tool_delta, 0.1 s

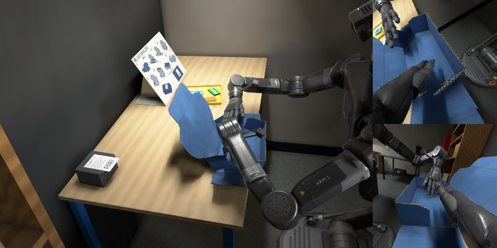R 178 802 1111, 22 81 -54, -49 -39 -78, 28, tips 56 104 74, 27 141 100, 4 154 101, -18 145 98, -39 120 88. L 133 822 856, 7 94 -33, -14 -32 -94, 30, tips 55 -104 74, 27 -144 96, 5 -154 102, -18 -145 97, -40 -123 85. Base. Camera 1649, -5 57 82, 100 9 0

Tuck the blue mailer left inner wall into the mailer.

R520491517500502501501t501500500i500501498m501500500r500500500l499503496 L501502508493502500485t500500500i500501500m499514513r500500500l500500500 B500500500
